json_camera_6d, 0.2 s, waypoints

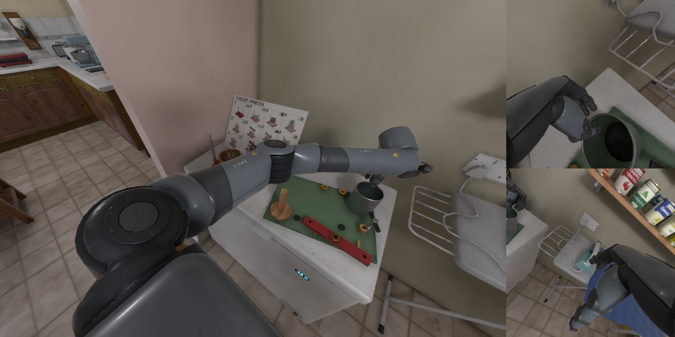R 586 198 123, 0 73 69, 67 -51 54, 96, tips 17 -13 122, 29 106 123, 6 107 125, -18 107 121. L 457 52 632, -10 80 59, -69 38 -62, 21, tips 17 -28 123, 25 -65 125, 6 -65 125, -14 -66 121. Base. Head 42 43. Camera 593, 0 -73 -69
{"right": {"position": [0.586, 0.198, 0.123], "rotation": [-0.746, -0.457, 0.484, 0.666, -0.512, 0.543], "gripper": 0.096, "thumb": [0.017, -0.013, 0.122], "index": [0.029, 0.106, 0.123], "middle": [0.006, 0.107, 0.125], "ring": [-0.018, 0.107, 0.121]}, "left": {"position": [0.457, 0.052, 0.632], "rotation": [0.720, 0.469, -0.511, -0.686, 0.377, -0.622], "gripper": 0.021, "thumb": [0.017, -0.028, 0.123], "index": [0.025, -0.065, 0.125], "middle": [0.006, -0.065, 0.125], "ring": [-0.014, -0.066, 0.121]}, "base": [0.000, 0.000, 0.000], "head": [0.728, 0.756]}

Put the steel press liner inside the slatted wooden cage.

{"right": {"position": [0.586, 0.198, 0.123], "rotation": [-0.746, -0.457, 0.484, 0.666, -0.512, 0.543], "gripper": 0.096, "thumb": [0.017, -0.013, 0.122], "index": [0.029, 0.106, 0.124], "middle": [0.006, 0.107, 0.125], "ring": [-0.018, 0.107, 0.121]}, "left": {"position": [0.457, 0.058, 0.637], "rotation": [0.720, 0.473, -0.507, -0.687, 0.384, -0.617], "gripper": 0.021, "thumb": [0.017, -0.028, 0.123], "index": [0.025, -0.065, 0.125], "middle": [0.006, -0.065, 0.125], "ring": [-0.015, -0.065, 0.121]}, "base": [0.000, 0.000, 0.000], "head": [0.727, 0.756]}
